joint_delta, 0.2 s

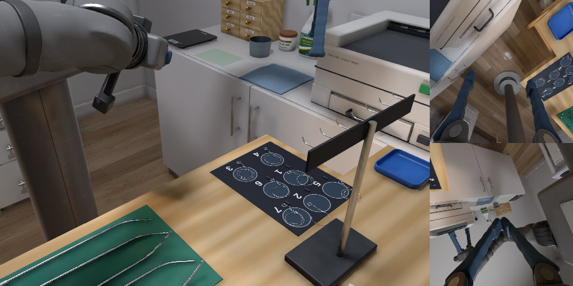R joints 102 33 -104 124 -36 35 -66, 290 107 228, -42 80 -43, -91 -38 18, 0. L joints 89 78 -73 106 143 -133 104, 444 465 190, 0 0 -100, 44 -90 0, 124. Camera 786 -373 477, -51 67 -54, 80 60 -1

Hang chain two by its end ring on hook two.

R476499484507671311698500 L500500500500500500499500
